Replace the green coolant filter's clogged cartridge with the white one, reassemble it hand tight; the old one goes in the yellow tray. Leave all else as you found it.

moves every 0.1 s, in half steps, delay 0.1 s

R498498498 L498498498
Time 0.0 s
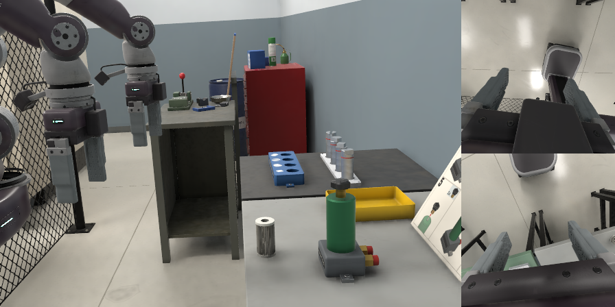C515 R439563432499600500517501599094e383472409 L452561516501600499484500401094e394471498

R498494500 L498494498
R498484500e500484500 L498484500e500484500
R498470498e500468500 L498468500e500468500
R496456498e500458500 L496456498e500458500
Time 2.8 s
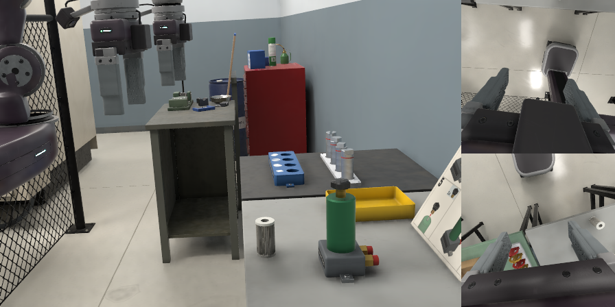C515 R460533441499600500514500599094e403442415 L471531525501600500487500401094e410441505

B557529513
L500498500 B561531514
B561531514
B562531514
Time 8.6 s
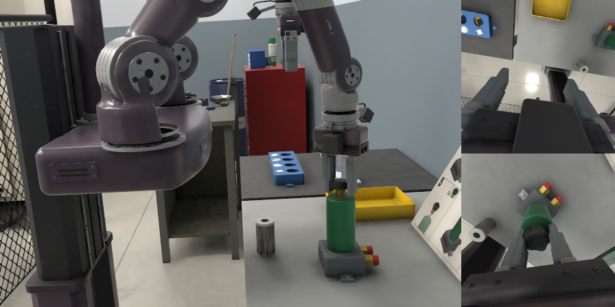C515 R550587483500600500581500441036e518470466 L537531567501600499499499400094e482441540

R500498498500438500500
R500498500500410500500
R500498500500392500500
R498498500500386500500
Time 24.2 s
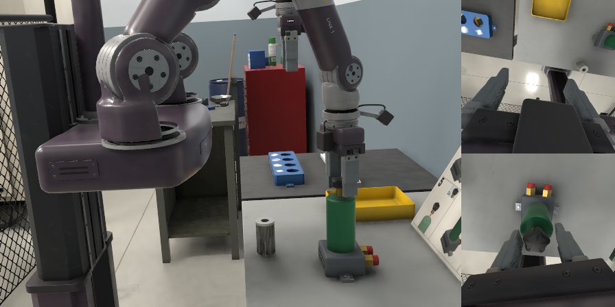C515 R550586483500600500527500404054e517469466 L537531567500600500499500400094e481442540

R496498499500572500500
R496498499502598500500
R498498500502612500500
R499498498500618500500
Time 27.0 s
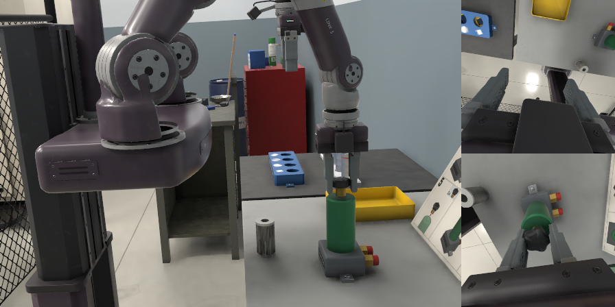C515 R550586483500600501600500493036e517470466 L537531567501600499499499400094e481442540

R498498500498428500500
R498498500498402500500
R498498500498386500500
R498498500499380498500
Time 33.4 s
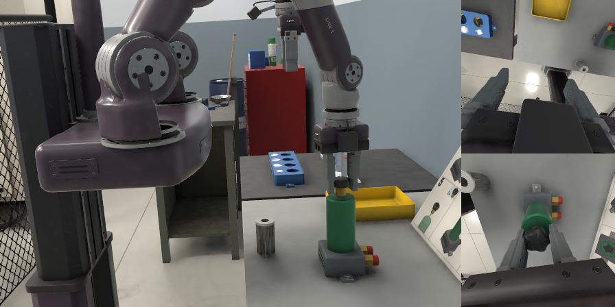C515 R550586483500600500598500521037e517470466 L537531567501600499499499400094e481442540

R498498500499382498500
R498498500499380498500
R496498499500380500500
R496498499500380498500
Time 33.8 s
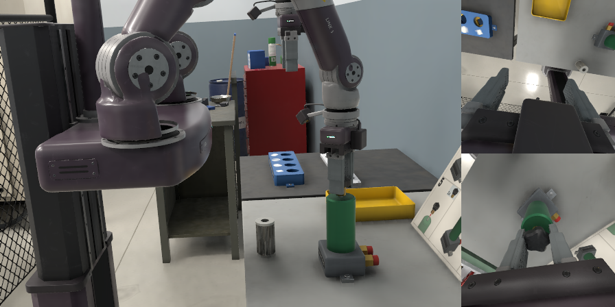C515 R550586483499600500547500588037e517470466 L537531567501600499499499400094e481442540

R497498497499380498500
R497498497499380498500
R497498497500382498500
R497498497500382498500
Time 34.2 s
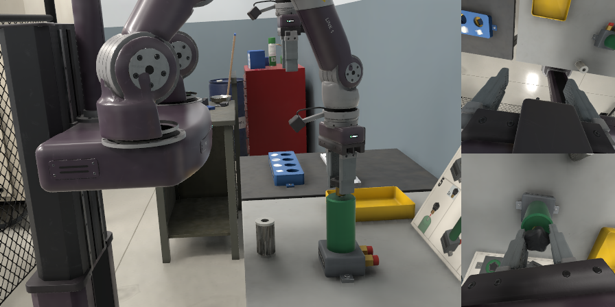C515 R550586484499600500460500592037e517470466 L537531567501600499499499400094e481442540

R497498495499380498500
R497498495499380498500
R497498495500380498500
R499498496500380498500
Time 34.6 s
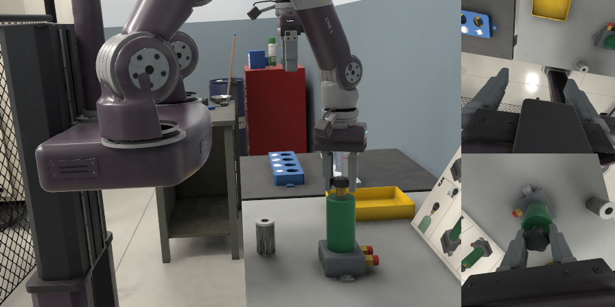C515 R550586483499600500403499526037e517470466 L537531567501600499499499400094e481442540

R499498496500380498500
R499498496500380498500e504494501 Le502502500
R499496496500382498500
R501496496500380498500
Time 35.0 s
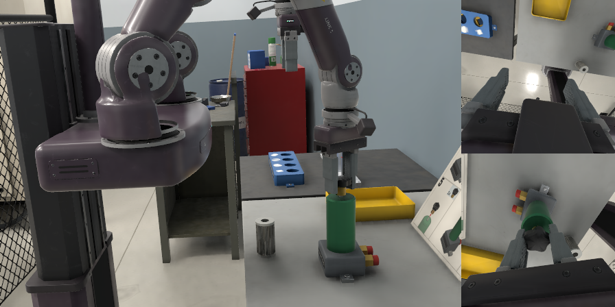C515 R550586483499600500419499441037e517469466 L537531567501600499499499400094e481442540

R501494496500380498500
R501494496500384498500
R501492496500406498500
R500494498500432498500
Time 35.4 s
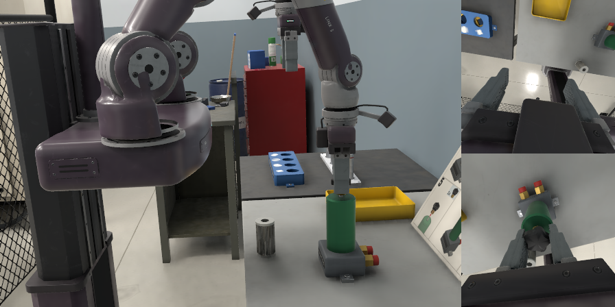C515 R550585483500600500495500400037e517469466 L537531567501600499499499400094e481442540

R500496498500464500500
R499498498500488500500
R499498498
hold
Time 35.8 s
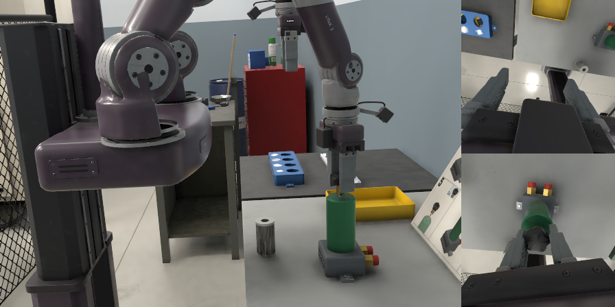C515 R550585483500600500527500404037e517469466 L537531567501600499499499400094e481442540

R499494498 L498500493
R499482498500506498500 L500510475500504500500
R499466496500510498500 L503524451500510500500
R499456485500516500500 L509538426500516500500
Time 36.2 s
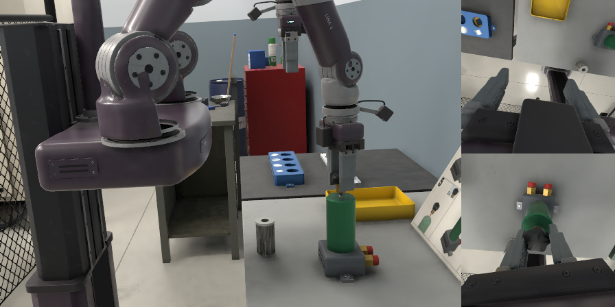C515 R550583483500600500526500403037e516468465 L537532565500600499498499400094e481442539

R497454470500520502500 L511548410500520498500
R495462443500526500500 L513554402500520498500
R497474417500530500500 L513554402500520500500
R496486404500532500500 L513554402498520500500
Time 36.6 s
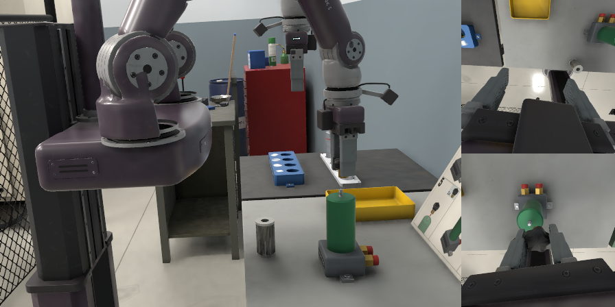C515 R550575477501600500511500401037e512461460 L540543547500600500485500401094e485444536

R497494401498532501500 L514554400498520500500
R497496401498532501500 L514554400499520498500
R495498400498530500500 L513554402499522498488
R496498398498530500500 L513554404496522499500
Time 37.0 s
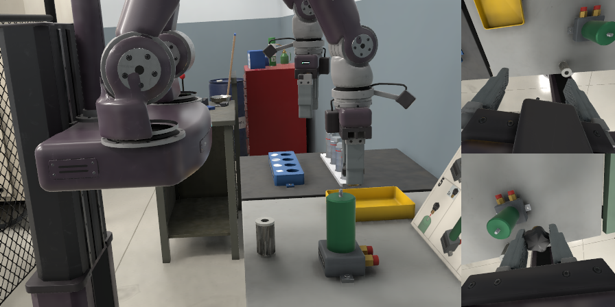C515 R550573456500600501487501401037e512457448 L543555527499600501470501405094e495448530

R495500402498528500500 L513554402496520499500
R496500421498524500500 L513556402497520497500
R497500444498518500500 L513556404499520498500
R497498470 L515554405498520500500
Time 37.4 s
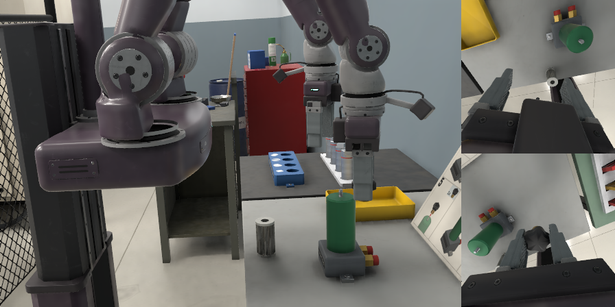C515 R549573437501600501468501405037e511456437 L546567506500600501456501410082e505456519

L514552409496520499500
L512544425496516499500
R498498501 L507532444497512497500
L503516470
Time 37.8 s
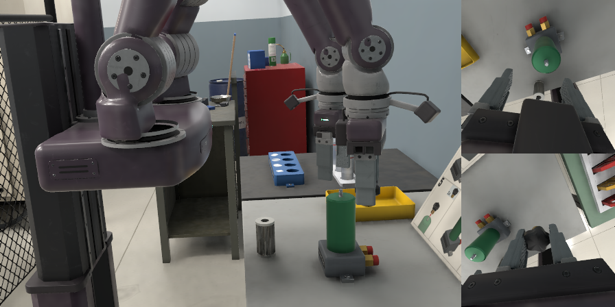C515 R549573433501600500464500407037e511456435 L549579487499600501444501417082e512466506

hold
L500498500498502500500
hold
hold
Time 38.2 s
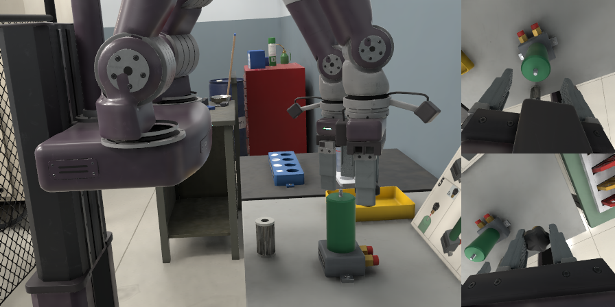C515 R549573433501600500464500407037e511456435 L550581483500600500441500419082e513468504

hold
hold
L496496501
R497496503 L495496503
hold
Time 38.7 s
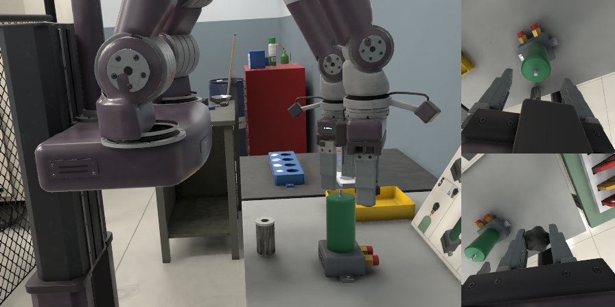C515 R549573433501600500464500407037e511456435 L550581483500600500441500419082e513468504

hold
R498498501
hold
Re494506501 L501510502
L505528503
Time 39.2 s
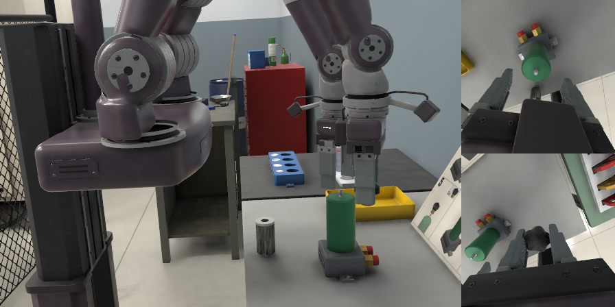C515 R549572433501600500464500407037e511456435 L550580483500600500441500419082e513468504

L505548503
L504564501500498500500
L500566502
L498554501
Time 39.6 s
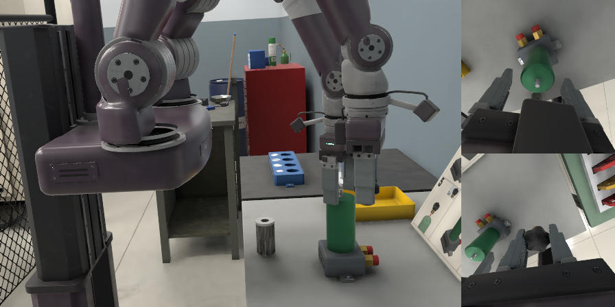C515 R549572433501600500464500407037e510457435 L551590483500600500441500419082e517476502

L496534501
hold
L498500501
hold
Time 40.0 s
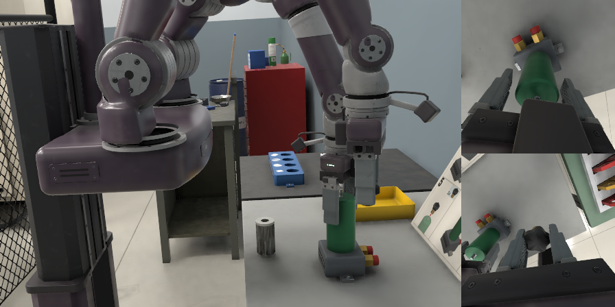C515 R549572433501600500464500407037e510457435 L551599483500600500442500419082e520481501

L500498502500500500465
hold
hold
hold
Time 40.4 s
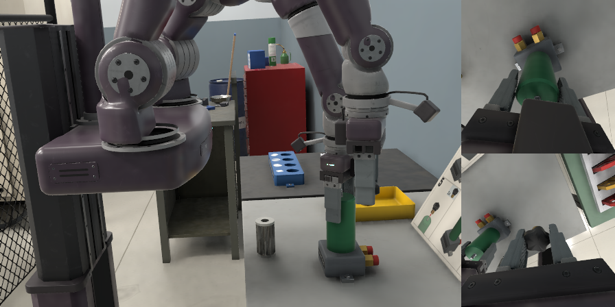C515 R549572433501600500464500407037e510457435 L551599483500600500442500419057e520481501

hold
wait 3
L498480500
L498456500
L498424500
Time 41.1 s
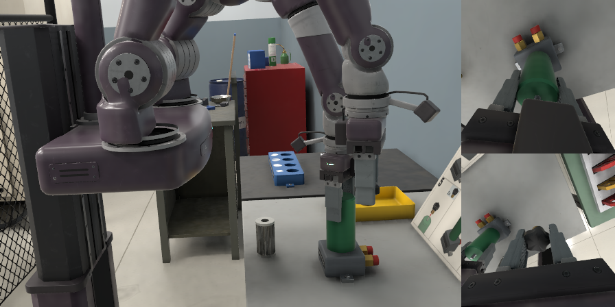C515 R549573433501600500464500407037e510457435 L551597483500600500442500419057e519480501

L498402501
L498390501
L498390501
L498408501
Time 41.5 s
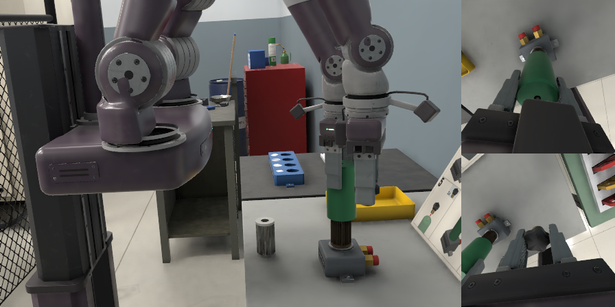C515 R549572433501600500464500407037e510457435 L551578483500600500442500419057e512467505

L498432501
L500462502
hold
hold
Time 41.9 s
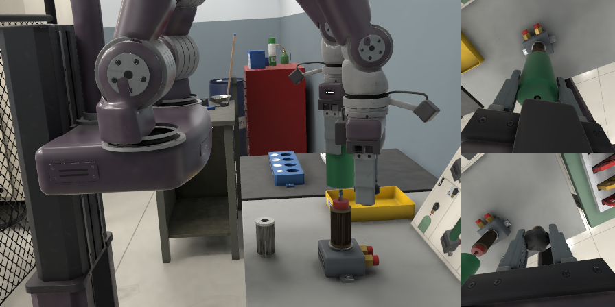C515 R549572433501600500464500407037e510457435 L551564483500600500442500419057e506460508

hold
L473498493
L446502485
L425514480
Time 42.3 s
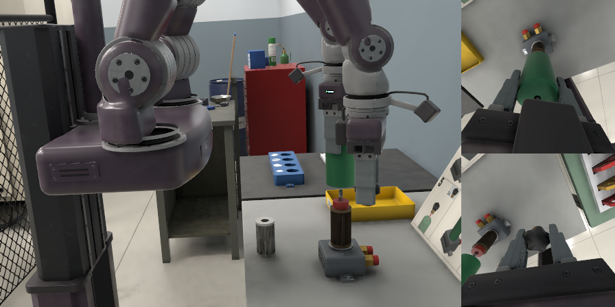C515 R549573433501600500464500407037e510457435 L549564482500600500442500419057e505459508

L411530475
L413550475
L425568480498502500500
L440584486
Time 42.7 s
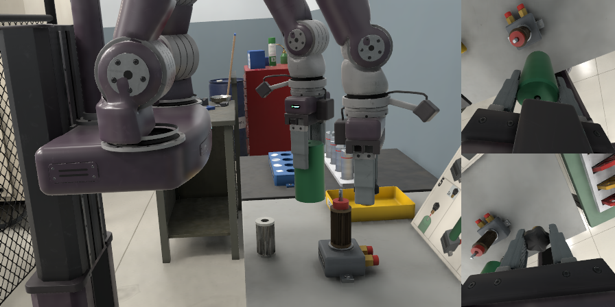C515 R549572433501600500464500407037e510457435 L532571477500600501442501419057e499459504

L453592489
L467598492
L477600494
L486592499
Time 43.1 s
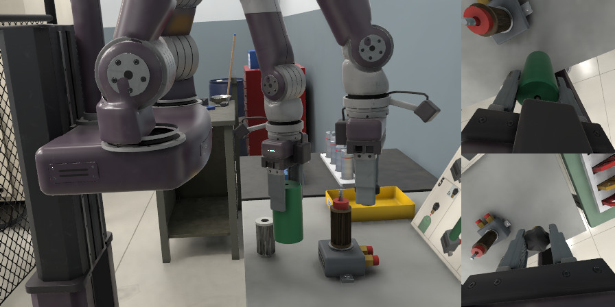C515 R549572433501600500464500407037e510457435 L522591474500600501441501419057e502470494

L492578500
L495556503
L498536501498500500525
L497518503
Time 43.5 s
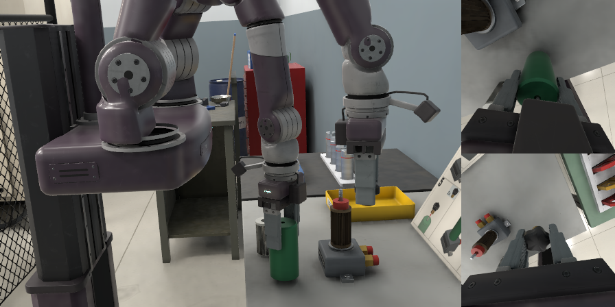C515 R549573433501600500464500407037e510457435 L521608474500600500441500419057e507484488

L500504502
hold
R498498501
hold
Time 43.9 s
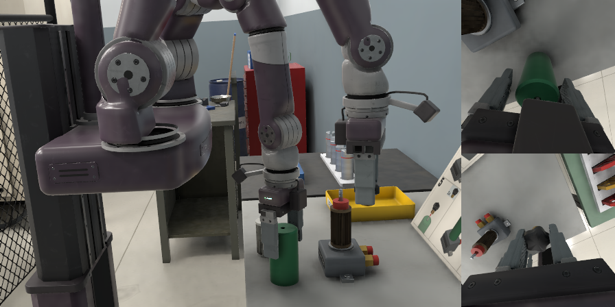C515 R549573433501600500464500407037e510457435 L521610474500600500441500419082e508486487

hold
L498472501
L501442504502500500500
L511416507
L526402510
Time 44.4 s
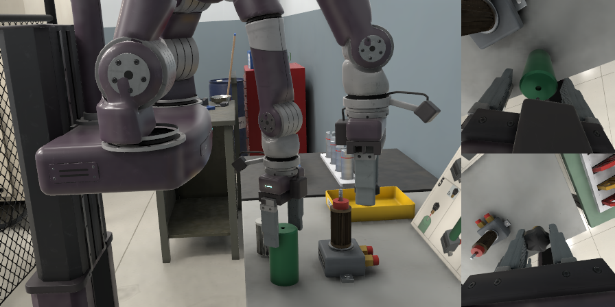C515 R549573433501600500464500407037e510457435 L521603474500600500441500419082e506481489

L549408518
L571424523500500500474
L590448530
L597474532502498500500
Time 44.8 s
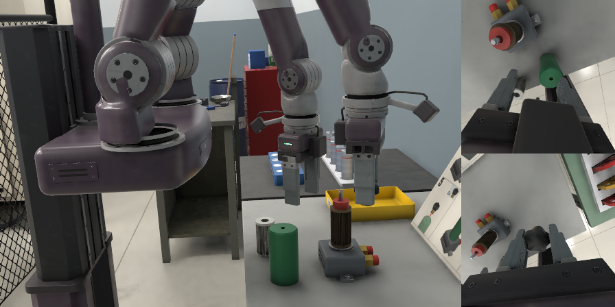C515 R549572433501600500464500407037e510457435 L533584478500600499441500419056e505468499

L588510529
L567538522
L536548515
L511544507
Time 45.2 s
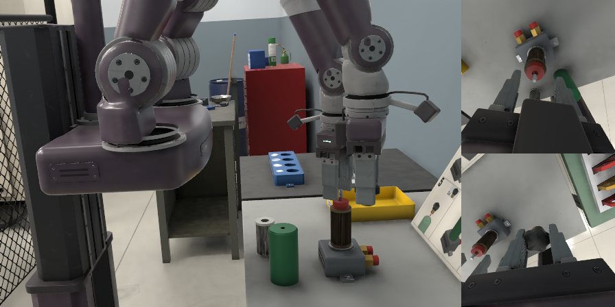C515 R549573433501600500464500407037e510457435 L550588483499600500442500419056e515473503

L500526502
hold
hold
L498500501500500500464
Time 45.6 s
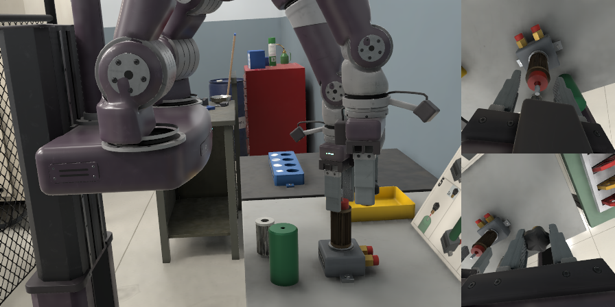C515 R549572433501600500464500407037e510457435 L551593483500600500442500419056e518477502

hold
hold
hold
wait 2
L500484502
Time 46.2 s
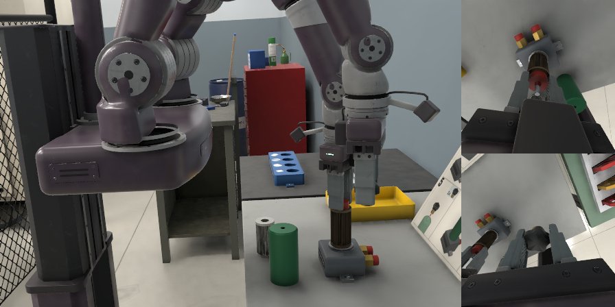C515 R549573433501600500464500407037e510457435 L551593483500600501442500419031e518477502

L500470500
L498456500
L500448500
L500450500
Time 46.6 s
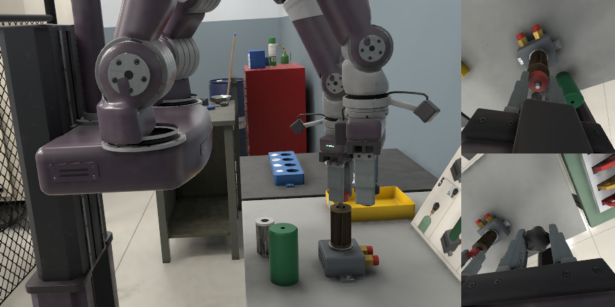C515 R549573433501600500464500407037e510457435 L551588483500600501442500419031e516474503

L500462500
L498480501
hold
L498496501
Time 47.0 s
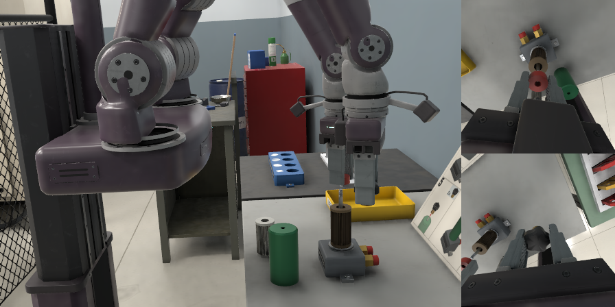C515 R549572433501600500464500407037e510457435 L551580483500600500442500419031e513469505

hold
L499498506
L508500525
L521504548
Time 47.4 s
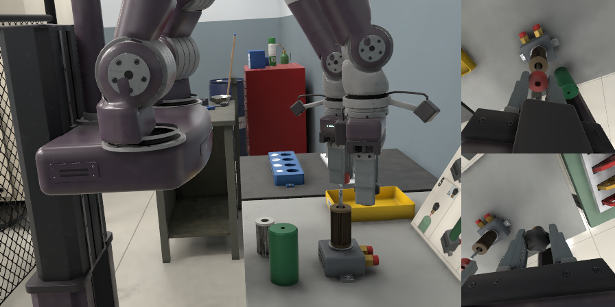C515 R549573433501600500464500407037e510457435 L551580484500600500442500419031e513468505

L532514573
L538528589499500498500
L538548589
L534564580
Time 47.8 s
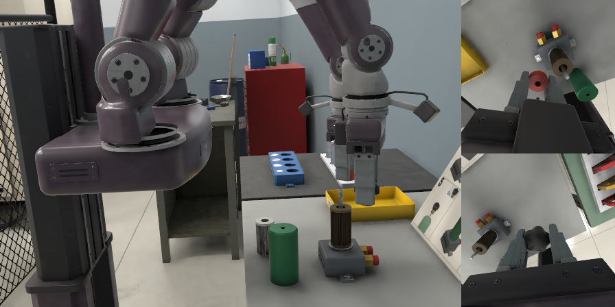C515 R549573433501600500464501407037e510457435 L558583497500600499441499419031e518471512

L527580566
L521592550
L514600536
L508604525
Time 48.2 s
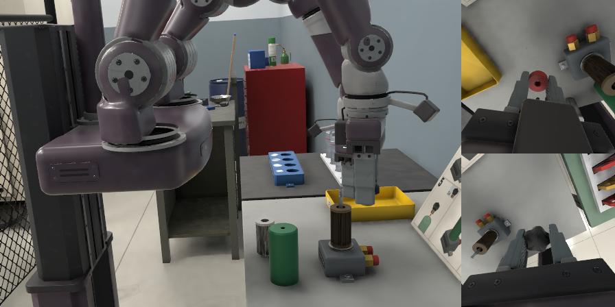C515 R549572433501600500464500407037e510457435 L565600512500600499441499419031e529484519

L503600515
L501586506
L498562501
L498538500500500498525
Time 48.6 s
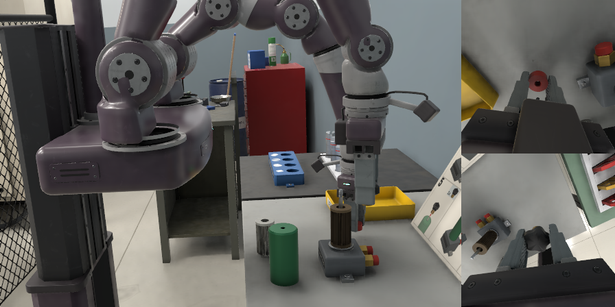C515 R549572433501600500464500407037e510457435 L566622516500600500441500419031e535502521

L498516500
hold
hold
hold
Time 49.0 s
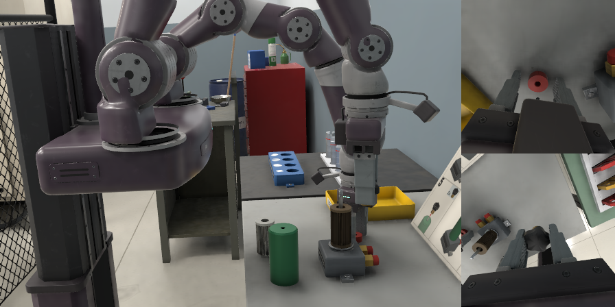C515 R549572433501600500464500407037e510457435 L566627516500600500441500419056e536506521

L498500500
hold
hold
L498498501
L498494501500500500508
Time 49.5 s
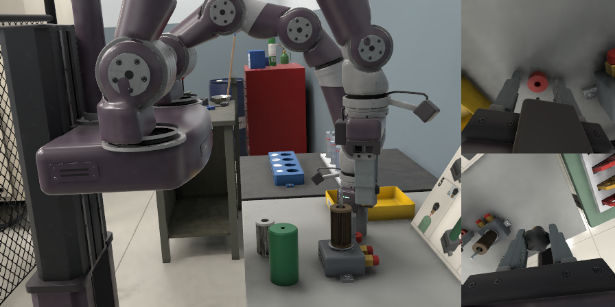C515 R549573433501600500464500407037e510457435 L566627516500600500441500419056e536507521

L498476501
L498452500
L497426497
L494406492500500502500
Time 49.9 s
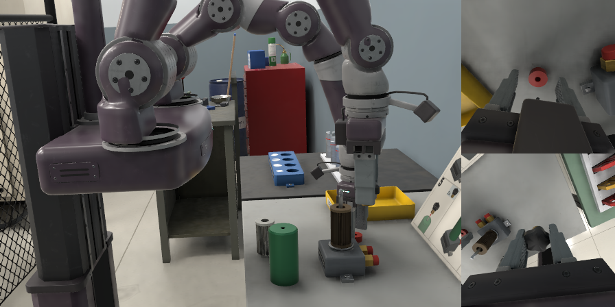C515 R549573433501600500464500407037e510457435 L566622516501600500441500419064e535502521

L493398486
L491400479
L485406470
L479410458
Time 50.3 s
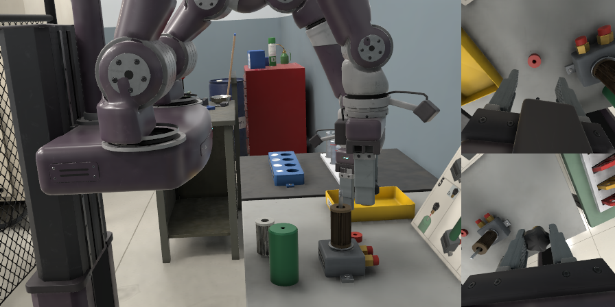C515 R549572433501600500464500407037e510457435 L565601513501600500441500419064e529484520

L471422442
L465438430
L460458418
L459480414
